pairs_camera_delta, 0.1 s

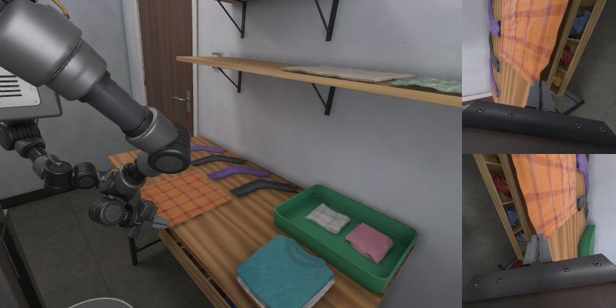R -228 238 830, 56 37 74, 50 -87 5, 4. L -392 153 1003, 56 37 74, -50 87 -6, 3. Base. Camera 585, 5 -91 -41

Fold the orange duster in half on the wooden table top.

R: position x=+0 y=+0 z=+0 grip=-4 | L: position x=+0 y=+0 z=+0 grip=-3 | base forward=+0 left=+0 turn_left=+0.0
